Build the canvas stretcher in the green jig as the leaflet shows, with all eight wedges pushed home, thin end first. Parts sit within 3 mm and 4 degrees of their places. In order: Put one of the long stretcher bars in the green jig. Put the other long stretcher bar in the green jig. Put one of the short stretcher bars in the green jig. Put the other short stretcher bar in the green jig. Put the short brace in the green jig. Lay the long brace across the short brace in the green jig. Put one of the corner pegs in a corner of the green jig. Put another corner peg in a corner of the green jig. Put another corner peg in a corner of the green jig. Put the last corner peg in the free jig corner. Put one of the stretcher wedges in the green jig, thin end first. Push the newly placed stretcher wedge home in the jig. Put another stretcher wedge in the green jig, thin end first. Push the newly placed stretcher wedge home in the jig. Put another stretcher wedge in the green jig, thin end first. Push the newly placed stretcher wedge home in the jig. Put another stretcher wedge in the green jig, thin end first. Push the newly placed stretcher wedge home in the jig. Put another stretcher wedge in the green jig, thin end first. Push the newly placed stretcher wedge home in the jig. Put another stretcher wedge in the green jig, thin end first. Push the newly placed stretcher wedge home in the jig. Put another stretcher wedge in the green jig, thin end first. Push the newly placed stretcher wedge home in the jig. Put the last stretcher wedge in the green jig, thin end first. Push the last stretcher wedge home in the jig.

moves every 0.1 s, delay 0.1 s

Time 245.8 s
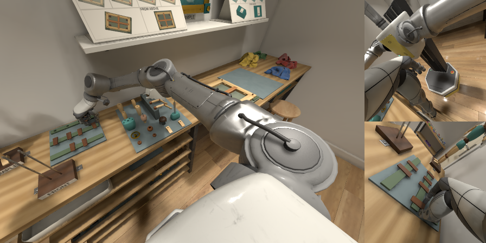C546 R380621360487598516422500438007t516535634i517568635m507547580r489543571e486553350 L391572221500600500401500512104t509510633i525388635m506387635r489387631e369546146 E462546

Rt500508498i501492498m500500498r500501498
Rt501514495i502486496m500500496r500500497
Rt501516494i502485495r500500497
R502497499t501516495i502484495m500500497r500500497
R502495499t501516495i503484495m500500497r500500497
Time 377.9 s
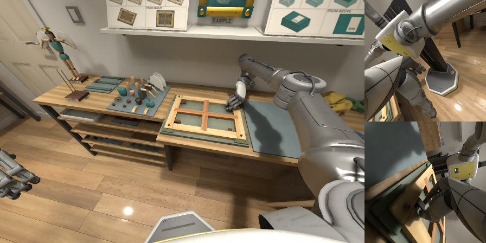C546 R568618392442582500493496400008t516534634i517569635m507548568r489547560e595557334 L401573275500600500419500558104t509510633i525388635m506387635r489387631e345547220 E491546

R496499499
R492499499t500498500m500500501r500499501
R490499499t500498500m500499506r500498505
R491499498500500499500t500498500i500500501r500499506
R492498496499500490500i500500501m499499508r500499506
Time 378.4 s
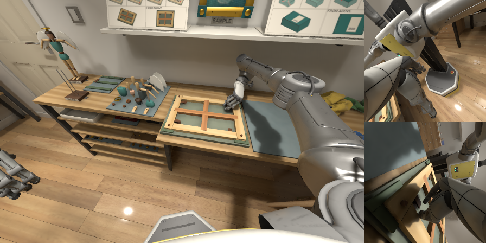C546 R565618392442582500493496400011t515531634i517570635m507547572r489545564e595557334 L401573275500600500419500558104t509510633i525388635m506387635r489387631e345547220 E491546

R494497494498499479500r500499505
R495497493497499473500m500500505r500499504
R495498493497499473500i499500500r500499503e485487507
R495499493497499473500e480488509
R495499492497499473500m500500501e477491508
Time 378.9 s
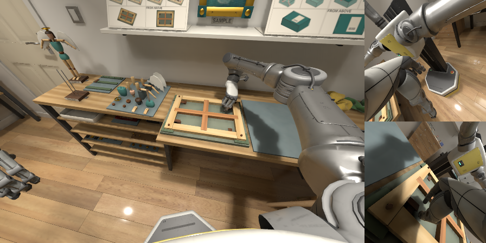C546 R564618389478597496493494400012t515531634i516571636m507547579r489544571e593552335 L401573275500600500419500558104t509510633i525388635m506387635r489387631e345547220 E491546

R494499492497499473500e471490510
R495500493497499474500e465490511
R497499496498499483500e473494507
hold
hold
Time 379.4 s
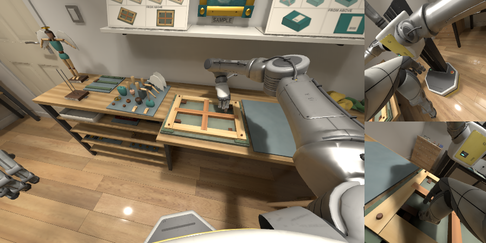C546 R563618387518598492492493401012t515531634i516571636m507547580r489543571e581546339 L401573274500600500419500558104t509510633i525388635m506387635r489387631e346547220 E491546

hold
hold
hold
R503499498
R505499498499500501500
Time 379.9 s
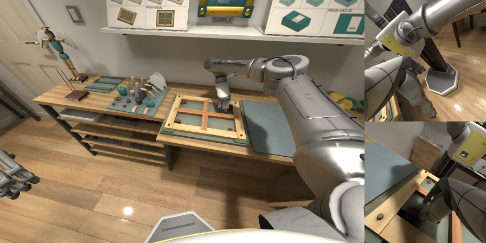C546 R563618387517598492492493401012t515531634i516571636m507547580r489543571e580546339 L401573274500600500419500558104t509510633i525388635m506387635r489387631e346547220 E491546

R506499500
R506498501499500500500
R505498501
R505498500
R506498500
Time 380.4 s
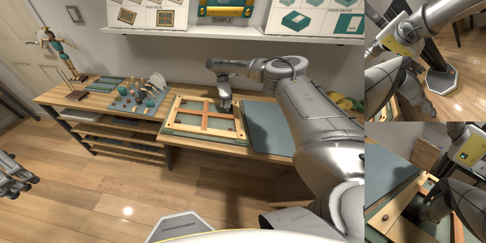C546 R566617387517598490492492401012t515531634i516571636m507547580r489543571e580547339 L401573274500600500419500558104t509510633i525388635m506387635r489387631e346547220 E491546

R507498500
R506499499
R504499499t500499500
hold
hold
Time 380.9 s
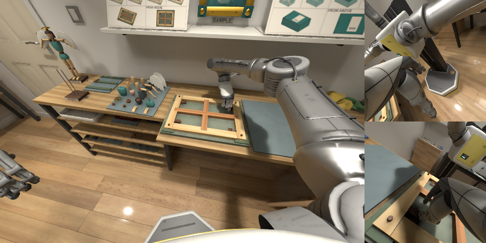C546 R568617388517598490492491401013t515530634i516571636m507547580r489543571e581547339 L401573274500600500419500558104t509510633i525388635m506387635r489387631e346547220 E491546

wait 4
Rt500501501
hold
R499499499t500499500i500501500
R496498500
R496492499500501500500e491494502
R497483496e496484500
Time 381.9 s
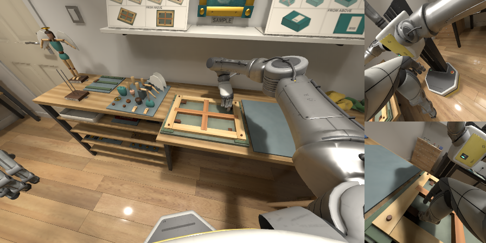C546 R567616388517598490492491401014t515529634i516572636m507547580r489543571e580547339 L401573274500600500419500558104t509510633i525388635m506387635r489387631e345547220 E491546

R497476485501505502500e517477494
R496475469501510503500e536472487
R495476455501516504500e551471477
R492479444501519505500e556471469
R491481440502521505500e556473464
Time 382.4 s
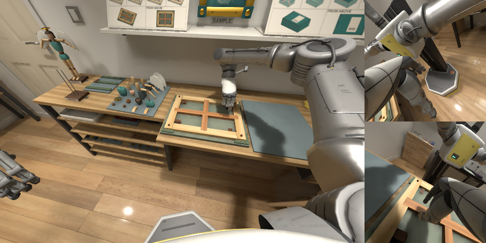C546 R564606374512599490476493403015t515529634i516572636m507547580r489543571e594534334 L401573274500600500419500558104t509510633i525388635m506387635r489387631e345547220 E491546

R490481440502521505500e551476461
R491483445501519505500e543482463
R493486451501517504500e536487465
R494488460501514504500e528490470
R495491468501512503500
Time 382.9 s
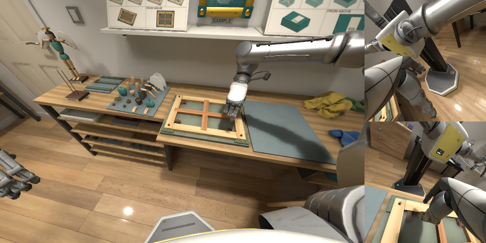C546 R559598347503600493446496416015t515529634i516572636m507547580r489543571e619521314 L401573275500600500419500558104t509510633i525388635m506387635r489387631e345547220 E491546

R497493479500508502500
hold
R500499498
hold
hold
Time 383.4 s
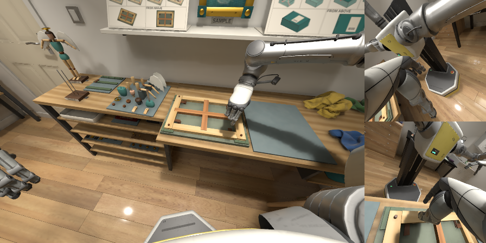C546 R557596340500600493439495421015t515529634i516572636m507547580r489543571e625519307 L401573275500600500419500558104t509510633i525388635m506387635r489387631e345547220 E491546

hold
hold
B502503500
B504508500
B506514500
B509519500
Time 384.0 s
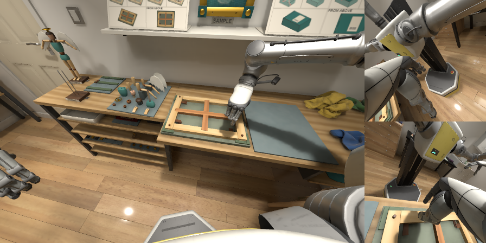C546 R557596340500600493439494421015t515529634i516572636m507547580r489543571e625519307 L401573275500600500419500558104t509510633i525388635m506387635r489387631e345547220 E491546

B512525500
B514530500
B516534500
B518538500
B520543500
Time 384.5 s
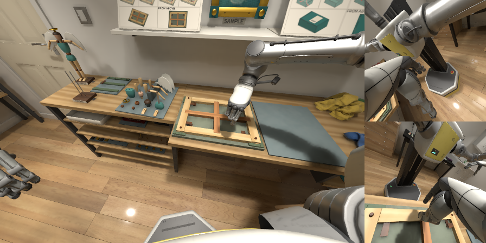C546 R557596340500600493439494421015t515529634i516572636m507547580r489543571e627519306 L401573275500600500419500558104t509510633i525388635m506387635r489387631e347547220 E491546

B522548500
B524551500
B525555500
B527558500
B528561500
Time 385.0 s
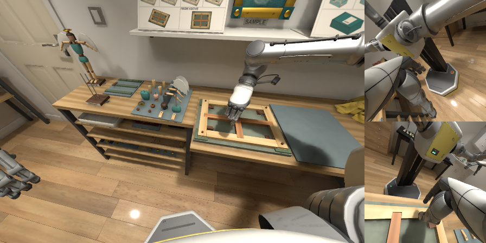C546 R557596340500600493439494421015t515529634i516572636m507547580r489543571e628519306 L401573275500600500419500558104t509510633i525388635m506387635r489387631e348547219 E491546

B530563500
B531565500
B532567500
B532568500
B532569500
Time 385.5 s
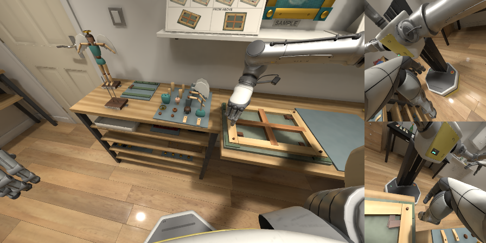C546 R557596340500600493439494421015t515529634i516572636m507547580r489543571e629519306 L401573275500600500419500558104t509510633i525388635m506387635r489387631e349547219 E491546

B532570500
B532570500
B533570500
B533569500
B532568500
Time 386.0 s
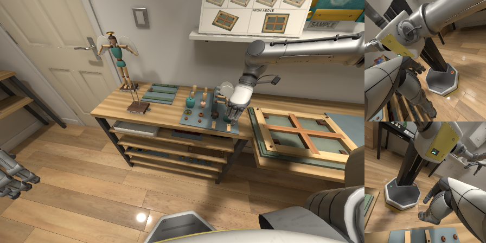C546 R557596340500600493439494421015t515529634i516572636m507547580r489543571e629519306 L401573275500600500419500558104t509510633i525388635m506387635r489387631e349547219 E491546

B531566500
B530564500
B528562500
B527559500
B526556500
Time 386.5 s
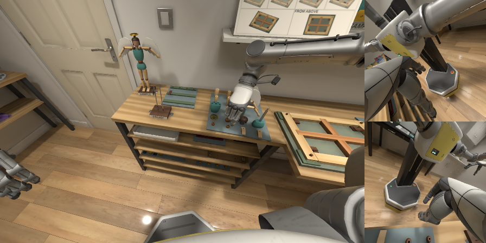C546 R557596340500600493439494421015t515529634i516572636m507547580r489543571e629519306 L401573275500600500419500558104t509510633i525388635m506387635r489387631e349547219 E491546

B525552500
B523549500
B521545500
B519541500
B517536500
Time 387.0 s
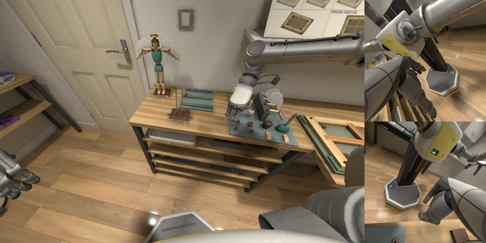C546 R557596340500600493439494421015t515529634i516572636m507547580r489543571e628519306 L401573275500600500419500558104t509510633i525388635m506387635r489387631e348547219 E491546

B515531500
B512526500
B510521500
B507516500
B505510500
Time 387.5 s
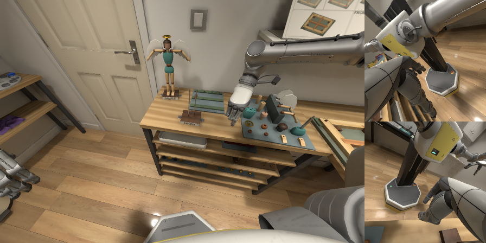C546 R558596340500600493439494421015t515529634i516572636m507547580r489543571e627519306 L401573275500600500419500558104t509510633i525388635m506387635r489387631e347547220 E491546

B502505500
hold
hold
hold
hold
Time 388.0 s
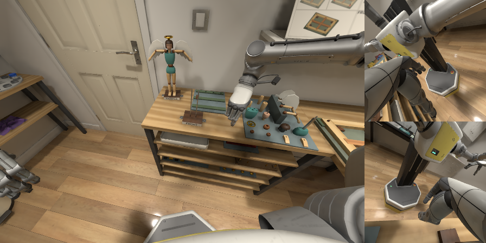C546 R557596340500600493439494421015t515529634i516572636m507547580r489543571e625519307 L401573275500600500419500558104t509510633i525388635m506387635r489387631e345547220 E491546

R494491502501504501500
R488484507502508501500
R482484518503514502500
R480491530504519502500
R483507543504521503500e489504514
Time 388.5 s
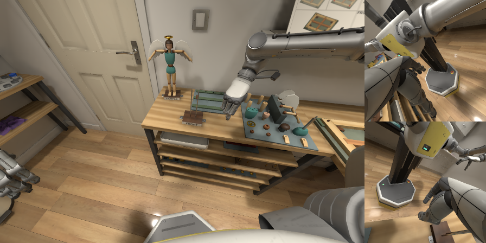C546 R551591346498600496428495431015t515529634i516572636m507547580r489543571e625518307 L401573275500600500419500558104t509510633i525388635m506387635r489387631e345547220 E491546

R488524551505520503500e485510520
R492533554505520502500e484515522
R492533555505520501500e482516523
R489526557506520501500e479516524
R486519559506520501500e475515525
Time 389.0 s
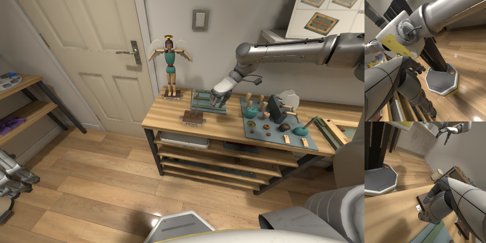C546 R545603373495600504408497461015t515529634i516572636m507547580r489543571e617523316 L401573275500600500419500558104t509510633i525388635m506387635r489387631e345547220 E491546

R483512560506520500500e471512525
R481506561506519500500e466509525
R479504561507519499500e462510526
R479503561506519499500e459511523
R481503557506517499500e457512522
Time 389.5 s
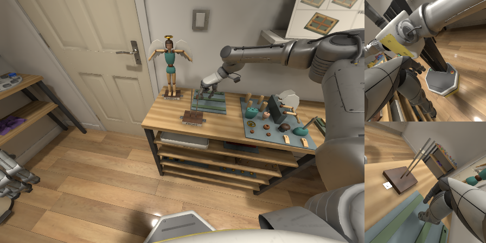C546 R535608405498599514400499494015t515529634i516572636m507547580r489543571e601529329 L401573275500600500419500558104t509510633i525388635m506387635r489387631e345547220 E491546

R483504550506515499500e458513520
R486507541505513499500e463516516
R490511531504510499500e467516513
R495514517503506499500e479515509
R499515506
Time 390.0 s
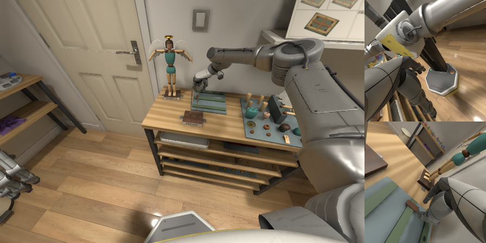C546 R528612428503598519401500517015t515529634i516572636m507547580r489543571e582536338 L401573274500600500419500558104t509510633i525388635m506387635r489387631e346547220 E491546

R501510501501501500500
hold
hold
hold
R500504497
R499509497
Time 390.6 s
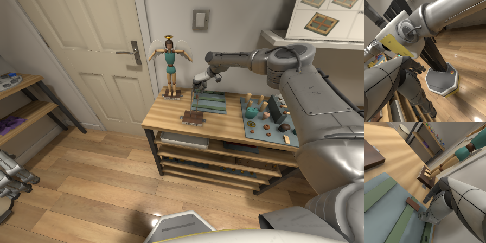C546 R528616429504598520402500518015t515529634i516572636m507547580r489543571e580539339 L401573274500600500419500558104t509510633i525388635m506387635r489387631e346547220 E491546

R499512497
R500510498
R500508499
R501505499
hold
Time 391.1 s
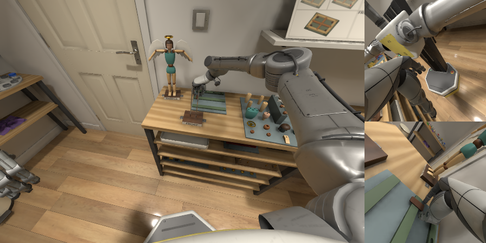C546 R527621428504598520402500518015t515529634i516572636m507547580r489543571e579542339 L401573274500600500419500558104t509510633i525388635m506387635r489387631e345547220 E491546

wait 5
R501499499
hold
hold
Rt500503500i500497500
Rt501506500i501494500
Ri501493500
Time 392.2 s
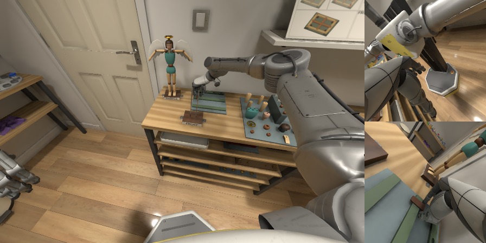C546 R527622428504598520402500518012t515530634i516571636m507547580r489543571e579542339 L401573274500600500419500558104t509510633i525388635m506387635r489387631e345547220 E491546

Rt501505500i501493500
Rt500502500i500493500
Rt501506498i501492497
Rt501513496i502487495m500500497r500500497
Rt502519494i503483493
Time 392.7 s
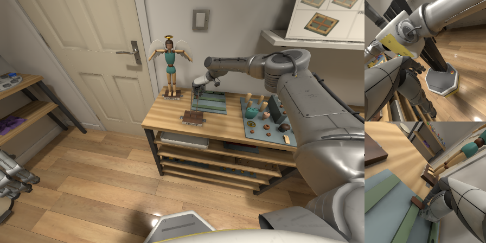C546 R527622428504598520402500518006t516533635i517564636m507547580r489543571e579542339 L401573274500600500419500558104t509510633i525388635m506387635r489387631e346547220 E491546

Rt502518494i503484494m500500496r500500497
R501497499t502519494i503483494m500500497r500500497
R501495499t502518494m500500497r500500497
R501491499t502518495m500500497r500500497
R501488498t502518495m500500497r500501497
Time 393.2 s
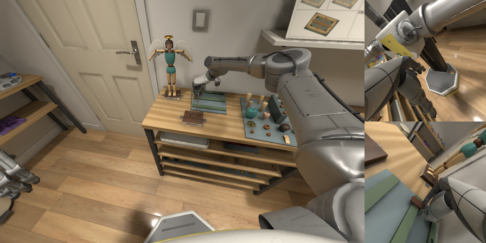C546 R527621428504598520402500518005t516535634i517564636m507547574r489543566e579542339 L401573274500600500419500558104t509510633i525388635m506387635r489387631e345547220 E491546

R501482498t502518494m500500497r500501497e498490499
R502477494500499500500t502518494m500500497r500501497e501484498
R507475480501493500500t502518494m500500497
R513479463501487500500t502517494m500501497r500501498
R519487449501482500500t502517494r500502499
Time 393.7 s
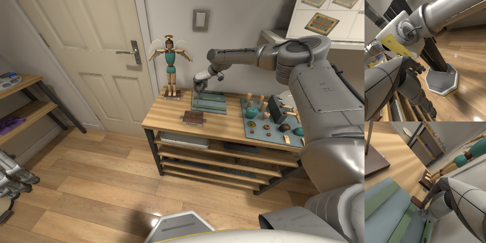C546 R529611423503598521401501512005t516535634i517565636m507547570r489545561e584534337 L401573274500600500419500558104t509510633i525388635m506387635r489387631e346547220 E491546

R521492441501478500500t502517495e547489476
R522496437501476501500t502517495e544491475
R522496436501476501500t502518495e542495474
R522495436500476501500t502518494e539496472
R521493436500476501500t502518494e535496472
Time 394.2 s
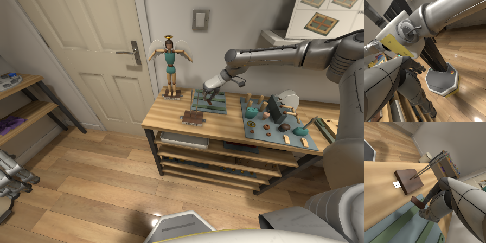C546 R539607393494597525404501473005t516535634i517565636m507548568r489547560e608527324 L401573275500600500419500558104t509510633i525388635m506387635r489387631e345547220 E491546

R518485438500476501500t502518494e530493472
R515477440500476501500t502517494e525490473
R513471442500476501500t502517494
R510469446500476501500t502517495
R509471452500479500500t502518495
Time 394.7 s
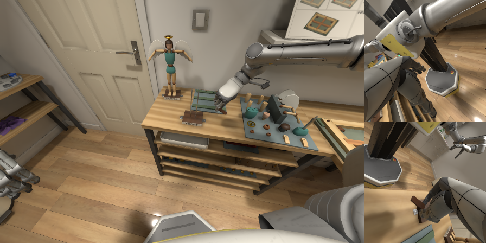C546 R547597362482596522423501436005t516535634i517565636m507548568r489547560e625522308 L401573275500600500419500558104t509510633i525388635m506387635r489387631e345547220 E491546

R507474459500482500500t502518495
R506478467499485501500t502518494e506491487
R505483474499488501500t502518494e504493491
R503490485499493500500t502518494
Rt502517494
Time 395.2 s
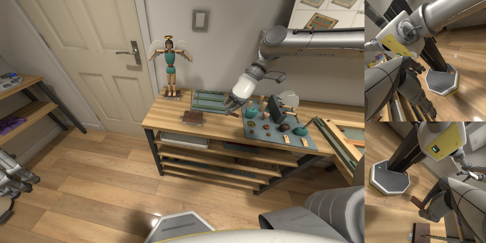C546 R550586344476595518443501418005t516535634i517565636m507548568r489547560e631518298 L401573275500600500419500558104t509510633i525388635m506387635r489387631e345547220 E491546

Rt502517494
Rt502517494
Rt502518494
Rt502518495
Rt502517495 B500498499
Rt502518494 B499493498
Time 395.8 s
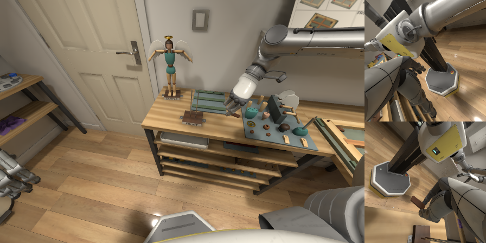C546 R550586344476596516444500417005t516535634i517565636m507548568r489547560e631518298 L401573275500600500419500558104t509510633i525388635m506387635r489387631e345547220 E491546

Rt502518494 B498486495
Rt502518494 B496478492
Rt502517494 B495470489
Rt502517494 B493463487
Rt502517495 B492456485
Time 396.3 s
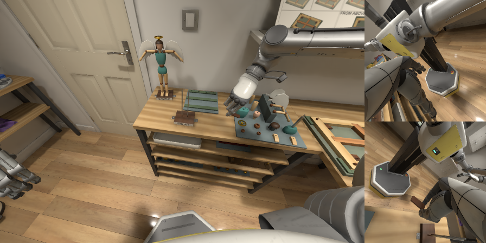C546 R550586344476596516444500417005t516535634i517565636m507548568r489547560e630518299 L402573275500600500419500558104t509510633i525388635m506387635r489387631e344547220 E491546

Rt502518495 B491451483
Rt502518495 B490445480
Rt502518494 B489440478
Rt502518494 B488435477
Rt502518494 B488432476
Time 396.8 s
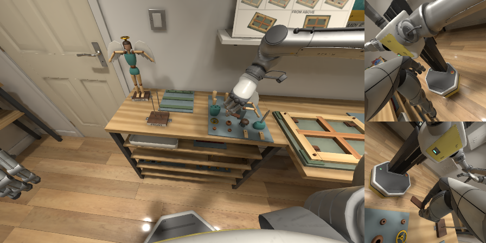C546 R550586344476596516444500417005t516535634i517565636m507548568r489547560e628518299 L401574275500600500419500558104t509510633i525388635m506387635r489387631e342547219 E491546

Rt502517494 B487430475
Rt502517494 B487428474
Rt502517494 B486427474
Rt502518494 B486427474
Rt502518495 B486428474
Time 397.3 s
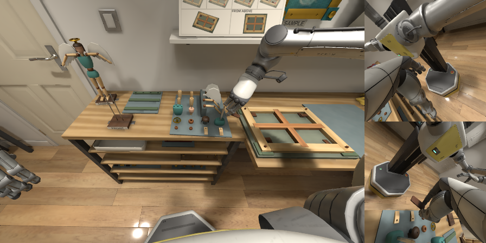C546 R550586343476596516444500417005t516535634i517565636m507548568r489547560e627518299 L401573275500600500419500558104t509510633i525388635m506387635r489387631e341547219 E491546

Rt502517495 B487429474
Rt502518494 B488431475
Rt502518494 B488434476
Rt502518494 B489438478
Rt502517495 B489443480
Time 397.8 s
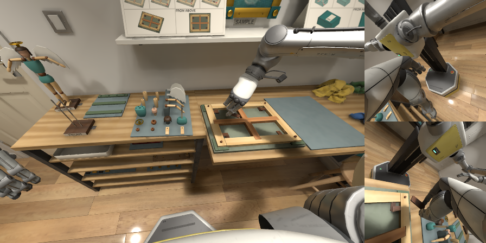C546 R550586344476596516444500417005t516535634i517565636m507548568r489547560e627518299 L401573275500600500419500558104t509510633i525388635m506387635r489387631e341547219 E491546

Rt502517495 B490448481
Rt502518494 B492455483
Rt502518494 B493461486
Rt502518494 B494467489
Rt502518494 B496474491
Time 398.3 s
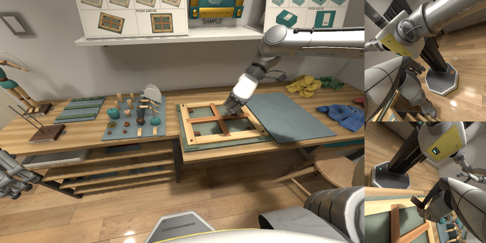C546 R550586344476596516444500417005t516535634i517565636m507548568r489547560e628518299 L401573275500600500419500558104t509510633i525388635m506387635r489387631e343547220 E491546

Rt502518494 B498482493
R498499499t502518494 B498490496
Rt502517494
Rt502517494
Rt502517495
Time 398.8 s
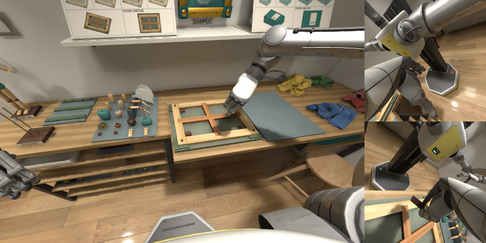C546 R549586344476596516444500417005t516535634i517565636m507548568r489547560e631518298 L401573275500600500419500558104t509510633i525388635m506387635r489387631e345547220 E491546

Rt502518495
Rt502518494
Rt502518494
Rt502518494
Rt502517494
Rt502517494
Rt502517494
